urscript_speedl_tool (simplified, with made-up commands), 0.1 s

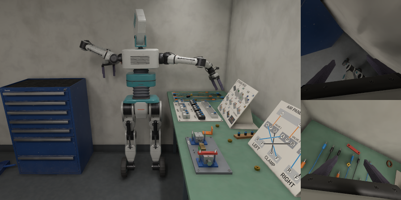R 701 512 2047, 45 89 -12, 20 -23 -95, 106. L -458 394 2233, 0 100 0, 65 0 76, 128. Base. Camera 602, 0 29 96, 100 2 0

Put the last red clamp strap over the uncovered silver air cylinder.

right: speedl(in_tool([0.123, 0.042, 0.155, -0.06, 0.26, 1.18]), a=5)
right: rq_move(44)
left: speedl(in_tool([0.000, 0.000, 0.000, 0.00, 0.00, 0.00]), a=5)
left: rq_move(0)
set_base([0.000, 0.000, 0.00])
